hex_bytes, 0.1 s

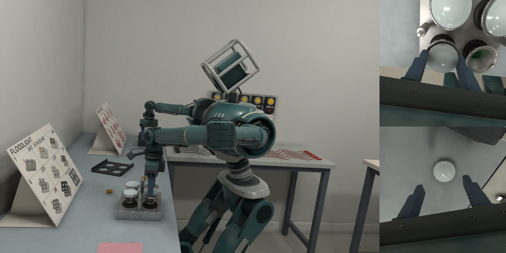R -229 486 1923, -1 100 -1, 75 1 66, 68. L -102 472 1077, 0 100 1, -1 -1 100, 51. Base. Camera 574, 2 20 98, 100 -9 0

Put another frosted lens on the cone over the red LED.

80080080080080080061280080081A800800800A08800800800
